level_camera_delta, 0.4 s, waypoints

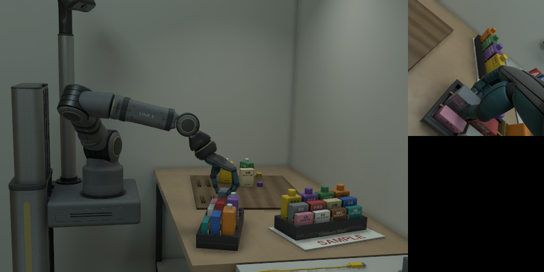R 65 374 1355, -1 100 7, 99 2 -15, 19, tips 14 22 104, 17 54 105, 3 54 105. Base. Camera 470, 0 16 99, 100 -2 0

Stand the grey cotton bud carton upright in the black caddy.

R501516501500500500485t501509498i500494498m500497499 B500500500
